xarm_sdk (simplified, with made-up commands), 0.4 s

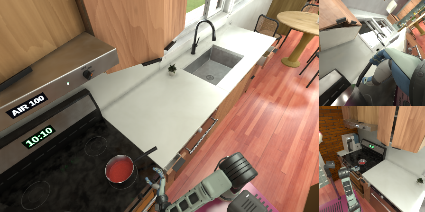R 510 383 1030, 96 28 3, 27 -94 22, 47, tips 12 9 104, 18 69 105, 4 69 105, -11 70 103, -23 71 91. Camera 215 501 1946, 56 -35 -76, -55 -84 -2
arm.set_servo_cartesian([509.7, 383.2, 1030.2, 81.8, -77.4, 114.5])
arm.set_gripper_position(497)
arm.move_thumb(12.5, 9.3, 104.1)
arm.move_index(17.8, 68.8, 105.2)
arm.move_middle(3.6, 69.3, 105.1)
arm.move_ring(-10.7, 69.7, 102.6)
arm.move_little(-23.1, 70.9, 91.3)

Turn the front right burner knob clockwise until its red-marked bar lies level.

arm.set_servo_cartesian([479.2, 368.4, 934.2, 117.9, -83.7, 78.0])
arm.move_thumb(12.6, 9.8, 104.3)
arm.move_index(17.9, 68.9, 105.3)
arm.move_middle(3.6, 70.0, 105.1)
arm.move_ring(-10.6, 69.9, 102.6)
arm.move_little(-23.0, 71.0, 91.3)
